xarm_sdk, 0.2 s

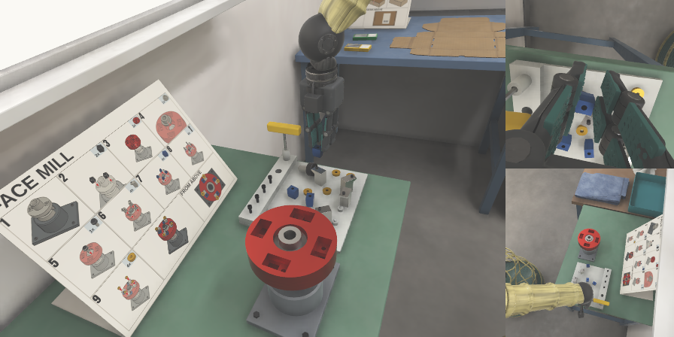R 740 -219 89, 0 0 -100, -94 34 0, 19. Base. Camera 658 434 522, 30 -73 -61, -95 -28 -14
arm.set_servo_cartesian([740.0, -218.8, 88.8, -179.9, -0.2, -109.9])
arm.set_gripper_position(146)
base.move(0.0, 0.0, 0.0)

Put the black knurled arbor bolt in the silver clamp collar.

arm.set_servo_cartesian([743.5, -206.9, 134.5, -179.9, -0.1, -108.9])
arm.set_gripper_position(2)
